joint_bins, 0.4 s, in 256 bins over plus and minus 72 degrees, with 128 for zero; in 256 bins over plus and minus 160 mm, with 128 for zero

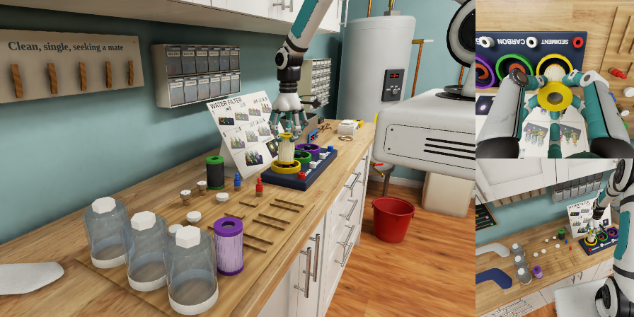R joints 18 39 102 0 39 -65, 572 -163 155, 0 0 -100, 68 74 0, 50, tips 0 -32 146, 32 -10 146, 19 27 146, -20 27 146, -31 -10 146. Torso joints 889. Base. Camera 23 648 416, 66 -68 -33, -72 -69 -3

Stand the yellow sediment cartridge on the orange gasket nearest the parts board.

128 132 127 128 124 128 57 128 128 128 128 128 128 128 128 128 128 128 128 128 128 128 128 128 128 128
